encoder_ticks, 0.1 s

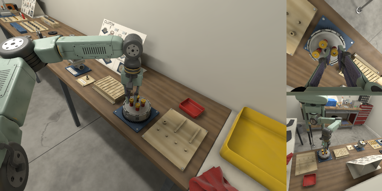R joints -72 101 80 109 77 95 96, 671 130 106, 1 0 -100, -72 70 -1, 20. Torso joints 619. Base. Camera 378 -246 547, 52 54 -66, 76 -64 8
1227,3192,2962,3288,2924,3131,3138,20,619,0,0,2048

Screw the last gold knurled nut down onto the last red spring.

1230,3165,2943,3290,2941,3157,3479,16,619,0,0,2048
